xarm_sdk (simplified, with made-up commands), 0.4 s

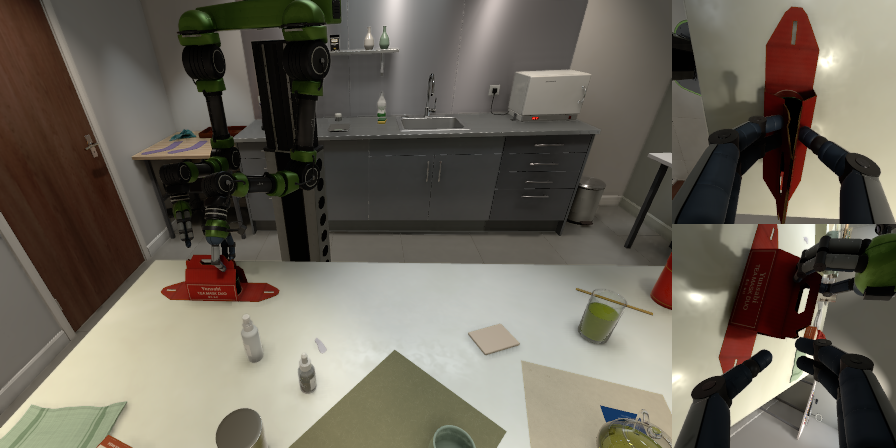R 525 -18 1045, 59 66 -47, 23 42 88, 25, tips 0 -22 145, 12 21 147, -12 21 147. L 544 149 1012, -1 0 -100, 94 33 -1, 14, tips 0 23 144, 12 -8 145, -12 -8 145. Base. Camera 1136 829 1605, -77 -39 -50, -43 90 -5
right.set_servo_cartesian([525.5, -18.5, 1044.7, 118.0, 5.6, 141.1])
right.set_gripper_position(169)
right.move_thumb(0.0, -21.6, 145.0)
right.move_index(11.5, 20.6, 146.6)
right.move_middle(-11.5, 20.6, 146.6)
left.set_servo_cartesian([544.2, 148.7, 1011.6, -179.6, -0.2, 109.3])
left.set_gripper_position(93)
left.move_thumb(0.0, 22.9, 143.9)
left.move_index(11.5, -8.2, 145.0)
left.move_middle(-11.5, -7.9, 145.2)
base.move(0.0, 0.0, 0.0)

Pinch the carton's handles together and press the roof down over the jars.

right.set_servo_cartesian([557.4, -60.8, 1020.4, 128.4, 9.2, 160.9])
right.set_gripper_position(172)
right.move_thumb(0.0, -21.8, 145.1)
right.move_index(11.5, 20.5, 146.1)
right.move_middle(-11.5, 20.5, 146.1)
left.set_servo_cartesian([542.7, 148.5, 1007.9, -179.7, -0.1, 109.3])
left.set_gripper_position(0)
left.move_thumb(0.0, 11.3, 140.7)
left.move_index(11.5, 2.3, 140.8)
left.move_middle(-11.5, 2.3, 140.6)
